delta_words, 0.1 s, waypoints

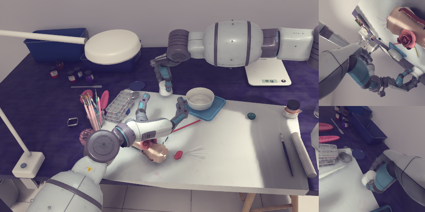R -35 638 879, -1 100 -1, -37 0 93, 41, tips 21 25 153, 31 87 155, 6 86 154. L -36 511 608, 20 -8 98, -96 -20 18, 83, tips 21 -6 153, 30 -109 154, 6 -110 154. Camera 687, -6 65 75, 100 9 0

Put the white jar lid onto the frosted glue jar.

R left 1 down 6 away 1 cw 32 tipright 1 close 15t506538488i499476493m500488496 L down 1 away 1 tipaway 0 open 1t500500500i500501500m500500500
